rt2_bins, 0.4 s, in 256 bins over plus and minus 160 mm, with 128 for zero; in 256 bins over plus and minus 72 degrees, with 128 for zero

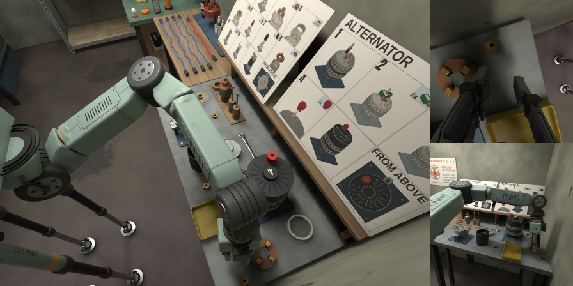R 621 -332 72, -6 -17 -98, -96 29 1, 33. Base. Camera 562 -398 679, 17 54 -82, 93 -35 -4

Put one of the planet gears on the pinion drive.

0 128 92 113 126 129 130 186 128 128 128
